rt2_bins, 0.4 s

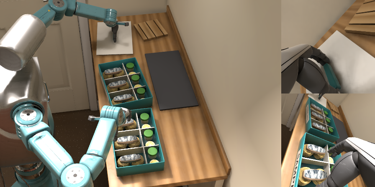R 414 -212 133, 0 0 -100, 63 77 0, 96, tips 15 -11 123, 21 105 125, 4 104 125. L 592 543 26, 1 0 -100, -26 -97 0, 82, tips 15 2 125, 21 -95 125, 4 -95 125. Base. Camera 166 -1216 1386, 22 67 -71, 95 -31 0

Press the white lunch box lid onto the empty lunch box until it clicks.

0 128 128 128 128 128 128 1 128 128 128 128 128 128 128 128 128 128 128 128 128 128 128 118 128 119 128 128 139 128 128 138 128 128 128 128
